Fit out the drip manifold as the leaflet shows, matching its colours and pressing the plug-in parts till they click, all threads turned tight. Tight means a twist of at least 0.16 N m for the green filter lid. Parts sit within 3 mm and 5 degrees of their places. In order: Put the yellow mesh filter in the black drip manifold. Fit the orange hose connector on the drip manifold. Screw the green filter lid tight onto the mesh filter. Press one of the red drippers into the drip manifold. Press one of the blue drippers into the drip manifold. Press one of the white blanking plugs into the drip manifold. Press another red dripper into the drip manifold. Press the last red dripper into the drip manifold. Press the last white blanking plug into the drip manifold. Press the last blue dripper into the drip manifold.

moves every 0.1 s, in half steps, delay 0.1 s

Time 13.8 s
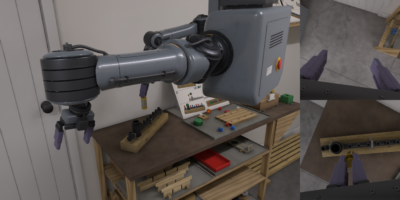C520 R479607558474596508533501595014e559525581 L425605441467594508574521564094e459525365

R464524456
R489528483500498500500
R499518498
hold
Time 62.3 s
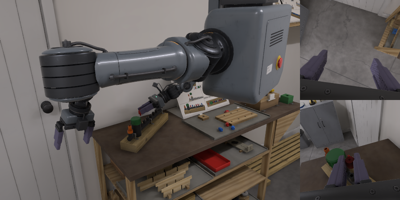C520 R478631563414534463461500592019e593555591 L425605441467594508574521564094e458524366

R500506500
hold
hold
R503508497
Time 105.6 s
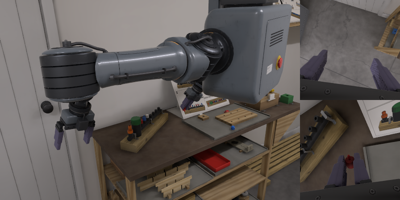C520 R536642601443580518574540554019e638543588 L425605441467594508574521564094e458524366

R383470512554484525500
R385468501555484522500
R385466490556486519500
R392468474558490517500
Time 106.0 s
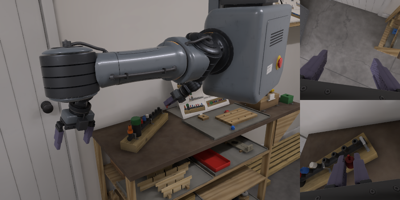C520 R511635601428558539560524576019e624552591 L425605441467594508574521564094e458524366

R401472458557494515500e397564494
R425492449545498513500e398564485
R448514447531498508500
R474528465517500504500
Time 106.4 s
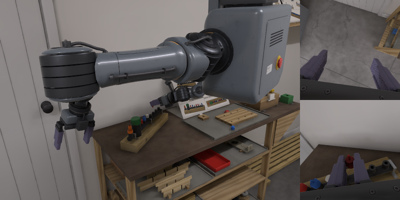C520 R493633592423537552556502583019e604565588 L425605441467594508574521564094e458524366

R492530486507500502500
R501518497
hold
hold
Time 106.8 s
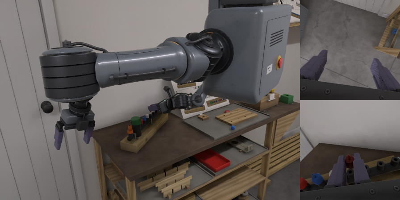C520 R493637590422534553556500583019e601569586 L425605441467594508574521564094e459524365

R499504496
R495510493
R495516493
R498520494
R500522496
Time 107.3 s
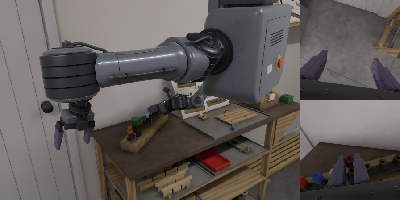C520 R492639589422534553556500583019e599571585 L425605441467594508574521564094e459524365

R499520498
R500516500
R500514500
R501514497
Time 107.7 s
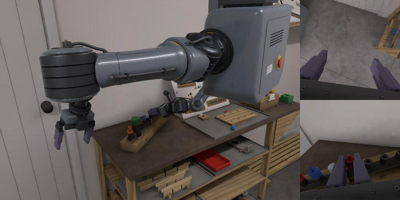C520 R492643588422534553556500583019e598573584 L425605441467594508574521564094e459524365

R503518497
R505524496
R505528496
hold
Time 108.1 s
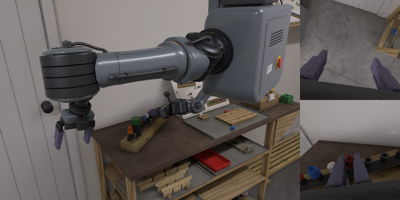C520 R492643588422532554557501582019e597574583 L425605441467594508574521564094e459524365

R505526496
R503516497
R500506500
R500504500
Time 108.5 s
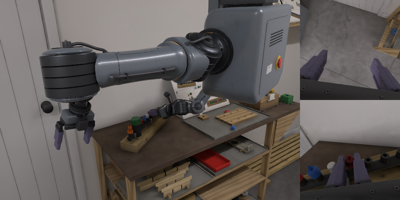C520 R492643588422533553557500582019e598574583 L425605441467594508574521564094e459524365

hold
hold
R500500500500500500500
hold
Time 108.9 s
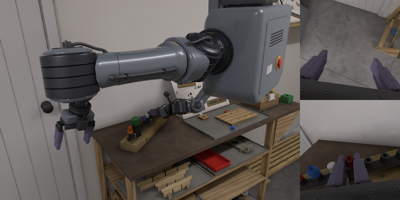C520 R492643588422533553557500582019e598574583 L425605441467594508574521564094e459524365

hold
hold
R500500500500500500510
R500502500499500498509
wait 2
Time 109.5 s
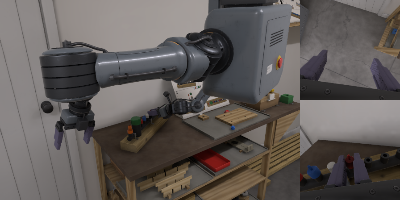C520 R492644588422534553557500582028e598573583 L425605441467594508574521564094e459524365

hold
R500500500
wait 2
R505490496
R512478493500500500518
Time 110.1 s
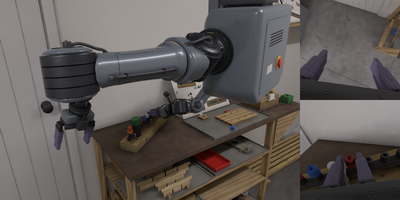C520 R492644588422534553557500583028e598573584 L425605441467594508574521564094e459524365

R515472490
R518468491499500498500
R533468507497500497500
R549470529492500495500
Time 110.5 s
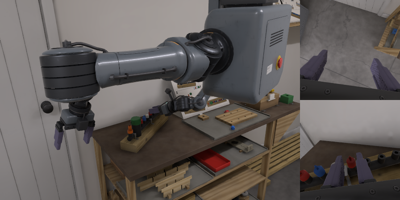C520 R496637586423535553556500583031e604569586 L425605441467594508574521564094e459524365

R570484555482502487500
R584498575476504481500
R595508582472506476500e599418512
R601514580469506475500e588426501
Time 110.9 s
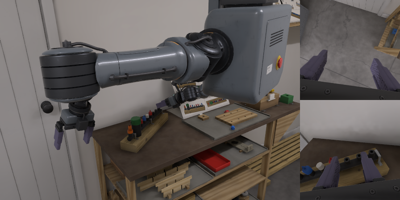C520 R512634599428550549559505581046e624553590 L425605441467594508574521564094e459524365

R607516575469508475500e578438492
R611518569470508473500
R615520561470508473500
R618518558470510473500
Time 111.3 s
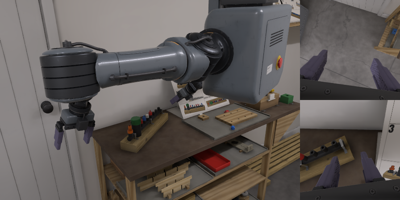C520 R536638615443572539565511575046e640542588 L425605441467594508574521564094e459524365

R622518550472510472500
R623516543474510471500
R629518535474510471500
R628516529474512471500
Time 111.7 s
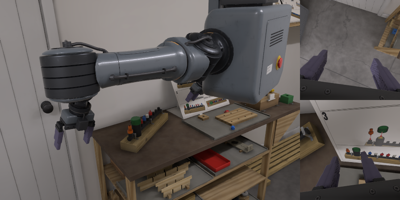C520 R566642626464590524574512566046e648537584 L425605441467594508574521564094e459524365

R632516521476512471500
R631518513476512471500
R634522503475512469500
R629526496478510470500
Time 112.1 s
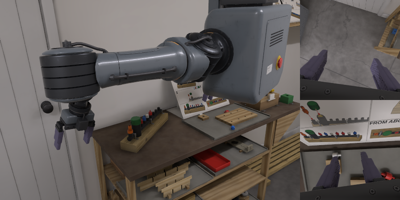C520 R595646629487599509582506557046e651536582 L425605441467594508574521564094e459524365

R612534492485508476500
R588542488489506483500
R552542491
R518534497499500496500
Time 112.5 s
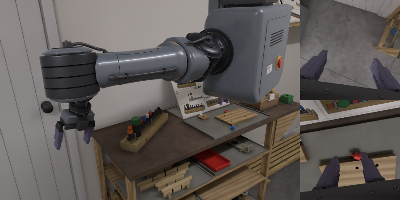C520 R614653627500600500585500552046e651537582 L425605441467594508574521564094e459524365

R502518499
hold
hold
hold
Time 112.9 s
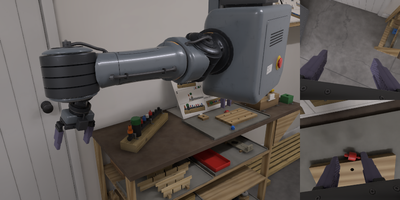C520 R615656627500600500585500553046e650538583 L425605441467594508574521564094e459524365

R499510503
R499522503
R498536501
R499542503e476512511
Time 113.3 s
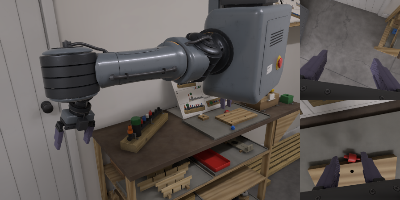C520 R615661627500600500585500553046e648540584 L425605441467594508574521564094e459524365

R498536501e476508511
R498524501501500502500e489510504
R502514499e496506501
hold
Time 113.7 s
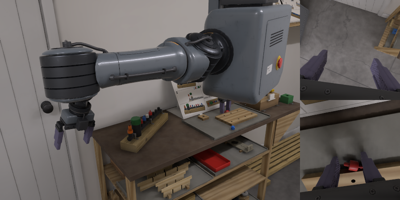C520 R615666627500600500585500553046e644542586 L425605441467594508574521564094e459524365

hold
R500500500500500500477
hold
hold
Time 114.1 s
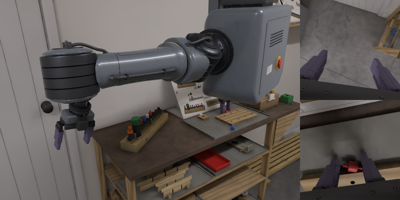C520 R615667627500600500585500553046e644542586 L425605441467594508574521564094e459524365

hold
hold
hold
hold
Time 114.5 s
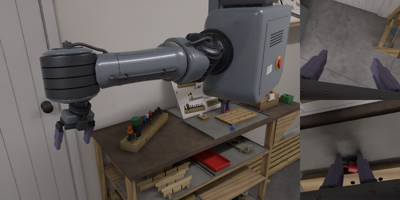C520 R615667627500600500585500553030e644542586 L425605441467594508574521564094e459524365

R500500500500500500492
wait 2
R500490500
R500478500
R501460502
R497442503
